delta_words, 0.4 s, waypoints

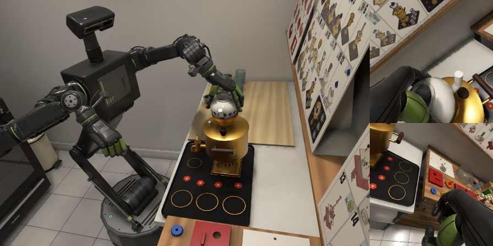R -301 570 689, 0 100 0, 83 0 -55, 8, tips 17 31 106, 18 64 108, 7 43 74, -10 41 66, -22 39 60. L 83 518 840, -4 100 -4, -96 -3 26, 96, tips 15 12 123, 21 -105 124, 4 -100 125, -12 -98 122, -28 -106 101. Base. Camera 827, -7 56 82, 99 12 0

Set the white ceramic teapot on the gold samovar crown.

R right 0 open 1t499500501i500500500m500500500r500500500l500500500 L down 1 tipaway 0t500508495i500488494m500488497r500486497l500496497 B500500500
